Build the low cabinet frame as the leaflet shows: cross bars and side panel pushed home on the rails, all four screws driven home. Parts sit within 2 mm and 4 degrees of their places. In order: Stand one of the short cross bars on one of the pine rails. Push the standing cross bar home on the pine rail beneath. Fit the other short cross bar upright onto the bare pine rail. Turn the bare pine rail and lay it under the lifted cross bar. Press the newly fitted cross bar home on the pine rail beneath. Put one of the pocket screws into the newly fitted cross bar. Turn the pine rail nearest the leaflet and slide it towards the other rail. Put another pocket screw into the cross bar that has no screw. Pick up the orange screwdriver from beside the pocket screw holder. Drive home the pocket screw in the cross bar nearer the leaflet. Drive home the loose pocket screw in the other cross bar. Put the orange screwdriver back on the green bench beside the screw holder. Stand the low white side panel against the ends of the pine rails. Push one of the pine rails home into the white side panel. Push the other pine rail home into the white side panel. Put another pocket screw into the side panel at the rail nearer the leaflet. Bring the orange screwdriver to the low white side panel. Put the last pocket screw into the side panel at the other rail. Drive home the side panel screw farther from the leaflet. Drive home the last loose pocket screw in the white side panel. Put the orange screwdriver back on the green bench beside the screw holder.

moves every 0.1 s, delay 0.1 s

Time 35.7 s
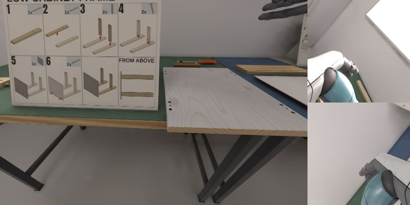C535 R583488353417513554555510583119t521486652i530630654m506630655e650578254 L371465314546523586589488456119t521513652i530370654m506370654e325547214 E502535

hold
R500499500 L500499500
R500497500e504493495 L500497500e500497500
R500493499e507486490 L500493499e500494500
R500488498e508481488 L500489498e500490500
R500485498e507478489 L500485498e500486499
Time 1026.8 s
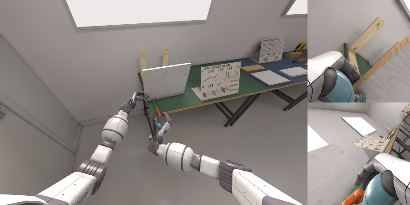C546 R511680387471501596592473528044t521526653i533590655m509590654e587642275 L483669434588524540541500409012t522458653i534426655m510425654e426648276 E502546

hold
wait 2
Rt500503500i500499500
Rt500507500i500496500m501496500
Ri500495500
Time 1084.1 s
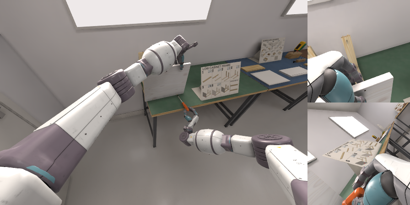C546 R570680403473499596595483527011t521541653i533577654m508570654e617612291 L552608454533594509529500404021t522462653i534420654m509420654e461569340 E502546

Lt502481495i499509498m499509497
Lt503473491i498513496m499513495
Lt502477491
Lt503476491i498514496m499513495
Rt503526490i498482493m500490495
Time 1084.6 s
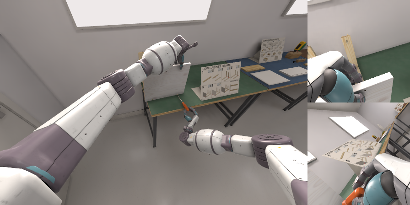C546 R570680403473499596595483527011t521541653i533577654m508570654e617612291 L552608454533594510529500404012t522455652i533423654m509423654e461569340 E502546

hold
Lt503476490i498514495
hold
hold
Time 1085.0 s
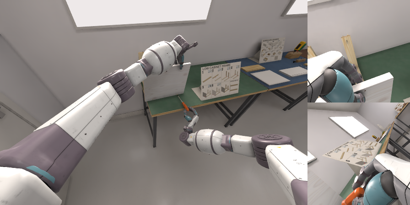C546 R570680403473499596595483527011t520541652i535576654m509570654e617612291 L552608454533594510529500404012t522456652i533423654m509423654e461569340 E502546

hold
hold
L499500499
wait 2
R500501500500501500500 L500501499
R499502501 L500503499
R499502501500501500500
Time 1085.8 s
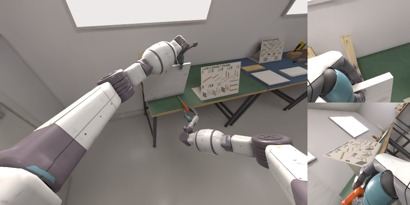C546 R570680403473499596595483526011t520541652i535576654m509570654e617612291 L552608454533594510529500404012t522455652i533423654m509423654e461570340 E502546

Rt505526490 L499503499
hold
hold
R500498501499500500500
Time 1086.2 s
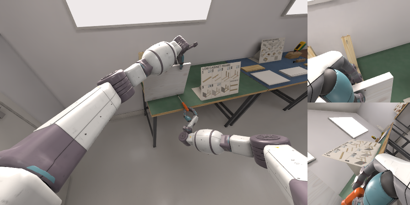C546 R570681403474499597595483525011t521541652i535576654m509570654e616613291 L552608454533594510529500404012t522455652i533423654m509423654e461570340 E502546

hold
R500497501499500499500
hold
hold
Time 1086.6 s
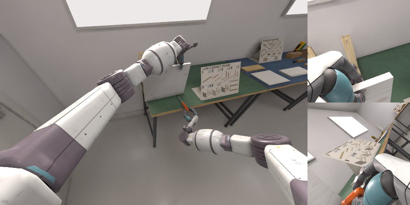C546 R570680403474501597595483526011t521541652i535576654m509570654e617612291 L552608454533594510529500404012t522455652i533423654m509423654e461570340 E502546

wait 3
R500499501
Lt502477491
hold
hold
R500499501t505526491i496482493m499490496
R499499502
R499500503
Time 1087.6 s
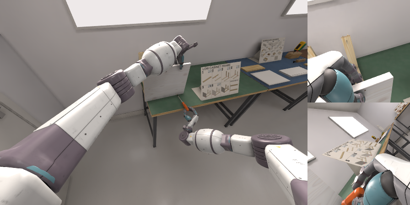C546 R570680404474501597595482526011t521541652i535576654m509570654e617612292 L552608454533594510529500404012t522455652i533423654m509423654e461570340 E502546

R499500503500500502500
R499500502498500508500
R498499502495501515500
R498499503492501525500e513491496
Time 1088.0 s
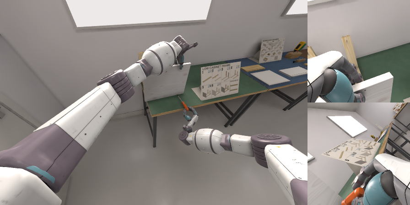C546 R570680404474501597596486526011t521541653i534576654m509570654e617612291 L552608454533594510529500404012t522455652i533423654m509423654e461570340 E502546

R498499503489501533500
R498498503488501538500
R497498503488501539500
R498498503488500538500
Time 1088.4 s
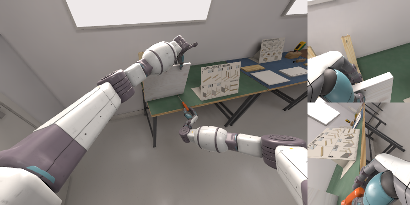C546 R570680404475503597593529523011t521541653i534576654m509570654e624608288 L552608454533594510529500404012t522455652i533423654m509423654e461570340 E502546

R498497504489500534500
R499497504492500522500
hold
R499499503499499502500
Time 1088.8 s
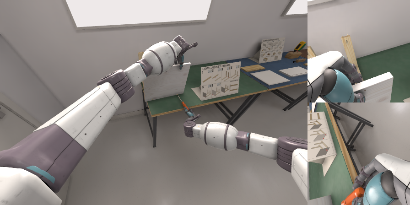C546 R569679405474505597571569516011t521541652i534576654m509570654e631604284 L552608454533594510529500404012t522455652i533423654m509423654e461570340 E502546

R498499503t506526491
hold
R498499504497500508500 L500504499
R498499504493501522500e510488498
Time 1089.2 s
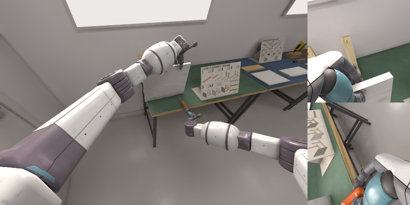C546 R569679405474505596569571515011t521541653i534576654m509570654e632603283 L552608454533594510529500404012t522455652i533423654m509423654e461570340 E502546

R499498505489501533500 L500505499
R499497505488501537500 Lt501477491i498515495m500513494
R499497505488500539500
R498498505488500539500
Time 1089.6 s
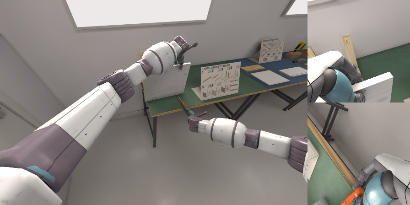C546 R569679405473506596538592505011t521541653i534576654m509570654e637599281 L552608455533594510529500404012t522455652i533423654m509423654e461570340 E502546

R499498505487500539500
R499497505487500539500
R500497505488500538500
R499497506489500537500
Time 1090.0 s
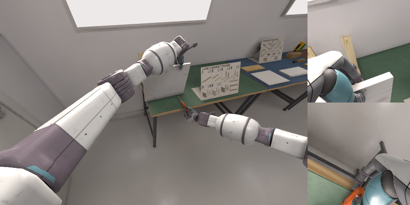C546 R568679405471507595485598488011t521541652i534576654m509570654e643592279 L552608455533594510529500404012t522455652i533423654m510423654e461570340 E502546

R500497506490500536500e497456534
R501496507489500537500e491461535
R501497506488500538500e487476531
R501497506488500539500e485492524
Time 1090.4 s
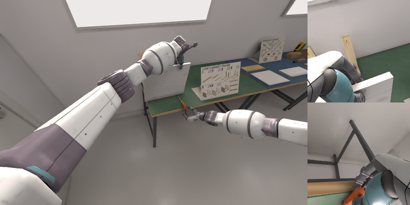C546 R569679405469506595439576476011t521541652i534576654m509570654e644579287 L552608455533594510529500404012t522455652i533423654m510423654e461570340 E502546

R500499505489500539500
R500499505489500539500
R500499505489500539500 L501504498499500500500
R501500505489501539500e476532508
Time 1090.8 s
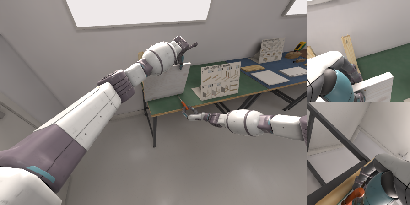C546 R569678406468505595410530468011t521541652i534576654m509570654e638580293 L552608455533594510529500404012t522455652i533423654m510423654e461570340 E502546

R500500505489501539500e474536507
R499500504489502539500e472539504
R499501503491502534500e474536502
R499500504496501520500t507526491i496481493m499490495
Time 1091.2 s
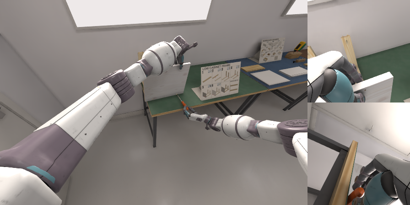C546 R570678406467504594408475469011t521541653i534576654m509570654e630593294 L551608455533594510529500404012t522455652i533423654m510423654e461570340 E502546

R499500503499501508500
hold
hold
L501506498
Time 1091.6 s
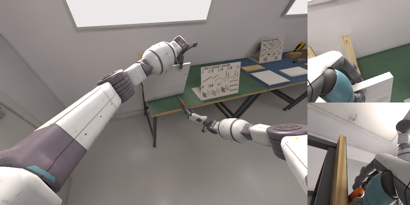C546 R570678406467503595414458472011t521541653i534576654m509570654e626598294 L551608455533594510529500404012t522455652i533423654m510423654e461570340 E502546

R499499504500500503500 L501508499
R499500504496500515500
R499501504491501529500 L501508498
R499503504488501538500
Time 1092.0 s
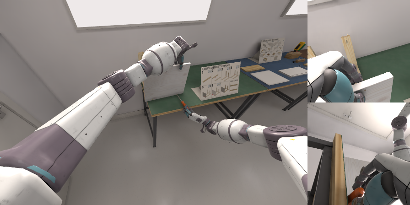C546 R570678407467502594420446473011t521541653i534576654m509569654e625601295 L552608455533594510529500404012t522455652i533423654m510423654e462570340 E502546

R500501504488502540500e471535496
R499501504488502540500e472531496
R499501504488503540500e476527494
R499502504488503540500e479525492 L501508499
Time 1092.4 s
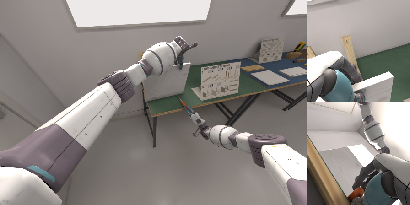C546 R570679407467502594459410488011t521541653i534575654m509569654e615613293 L552608455533594511529500404012t522455651i533423654m510423654e461570340 E502546

R498501504489503540500e484521491
R498501503489502539500e489518490
R497502503488502539500
R498501503488502540500 Lt502476491i498514495m498513495
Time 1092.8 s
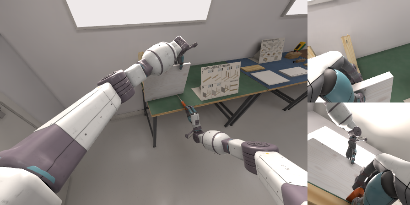C546 R570679407469501595511401505011t521541653i534575654m509569654e609621288 L552608455533594510529500404012t522455651i533423654m510423654e461570340 E502546

R498501503487502540500e501507489
R498502503487502540500
R498501503488502539500
R496502502488502540500e509503489
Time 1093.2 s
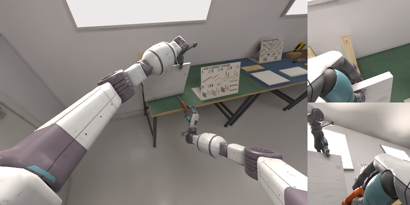C546 R570680407470501595561423520011t521541653i534575654m509569654e610625284 L552608455533594510529501404012t522454651i533422654m509422654e461570340 E502546

R497500502487502540500e512500490
R498500503487501539500
R498499503487501539500
R497500502487501539500e515497489
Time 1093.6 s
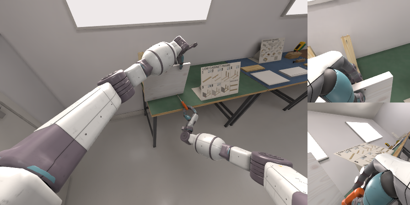C546 R570680407471501596591469528011t521541653i534575654m509569654e615626278 L552608455533594510529501404012t522454651i533422654m509422654e461570340 E502546

R497499502487501540500
R497500503487501539500t508527490e517493491
R498499503487501539500
R497499502487500539500e518489492
